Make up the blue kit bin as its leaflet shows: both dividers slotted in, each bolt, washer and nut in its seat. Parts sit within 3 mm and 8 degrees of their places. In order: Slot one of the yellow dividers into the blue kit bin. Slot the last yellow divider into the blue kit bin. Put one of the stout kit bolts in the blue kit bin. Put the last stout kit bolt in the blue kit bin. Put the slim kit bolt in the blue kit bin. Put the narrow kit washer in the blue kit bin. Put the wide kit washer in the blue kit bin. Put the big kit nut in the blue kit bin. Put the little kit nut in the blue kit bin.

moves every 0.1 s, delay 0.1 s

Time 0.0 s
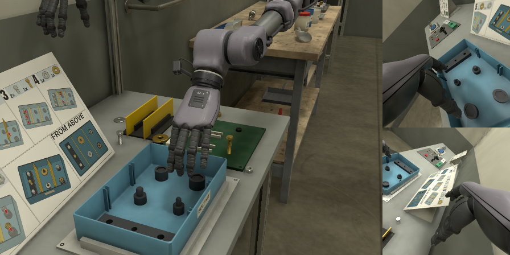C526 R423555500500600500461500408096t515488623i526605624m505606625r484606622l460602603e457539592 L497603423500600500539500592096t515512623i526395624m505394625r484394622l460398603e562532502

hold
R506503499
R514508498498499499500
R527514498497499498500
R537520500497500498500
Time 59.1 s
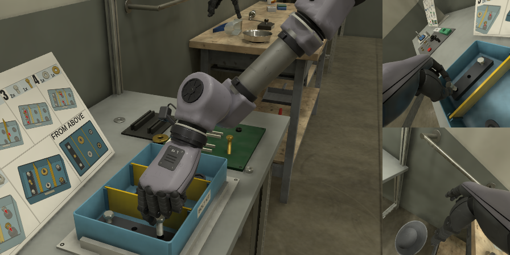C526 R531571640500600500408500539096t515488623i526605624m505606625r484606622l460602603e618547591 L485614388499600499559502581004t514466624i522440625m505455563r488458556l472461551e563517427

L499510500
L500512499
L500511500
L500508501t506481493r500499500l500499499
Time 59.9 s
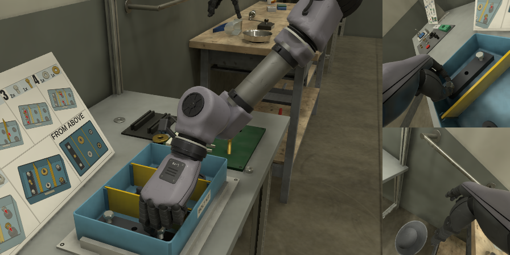C526 R531571640500600500408500539096t515488623i526605624m505606625r484606622l460602603e618547591 L485620388499600499558501581004t515466624i522440625m505455563r488457556l472460550e561523432

Lt502490497i499510496
Lt499500500i500501500
Lt500501500i500499500
hold
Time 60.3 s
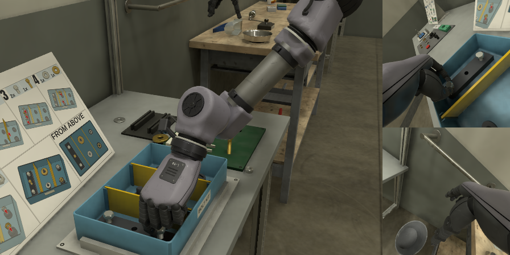C526 R531571640500600500408500539096t515488623i526605624m505606625r484606622l460602603e618547591 L485620388499600499558502581005t515467624i522439625m505455563r488457556l472460550e561523432

Lt501500500i500499500
Lt501501500
Lt500503500i500497500
Lt500503500
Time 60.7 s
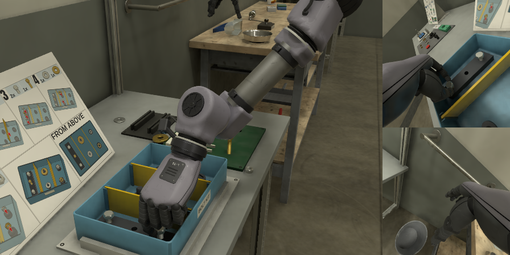C526 R531571640500600500408500539096t515488623i526605624m505606625r484606622l460602603e618547591 L485620388499600499558502581007t515469624i522437625m505455563r488457556l472460550e561523432

Lt500503500m500500501r500501501l500500501
Lt500502500m500501505r500502505l500501504
Li500499500m500500506r500503507l501502506
Lt500501500m500500506r500502507l501502506
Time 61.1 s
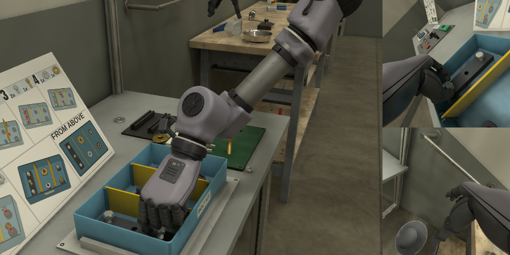C526 R531571640500600500408500539096t515488623i526605624m505606625r484606622l460602603e618547591 L485620388499600499558502581012t515472624i522435625m505455564r488457556l472460551e561523432

Lm500500506r500501505l500502505
Lm500501505r500500503
Lr500500502l500500502
L500497500l500500501
